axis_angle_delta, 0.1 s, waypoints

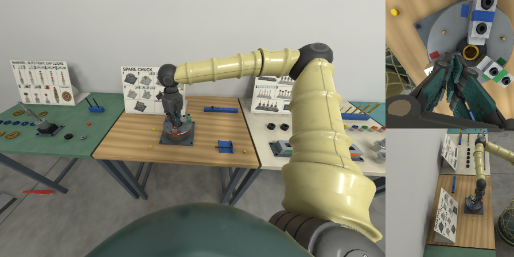R 625 -61 990, 0 0 -100, 51 -86 0, 3. Base. Head -15 45. Camera 128 -21 1427, 68 -18 -71, -26 -97 0

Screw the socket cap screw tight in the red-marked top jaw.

position: 0.0 0.0 0.0; rotation: 0.00 0.00 -1.00 48.7; gripper: 0.0
base: 0.0 0.0 0.0
head: 1.0 -0.4
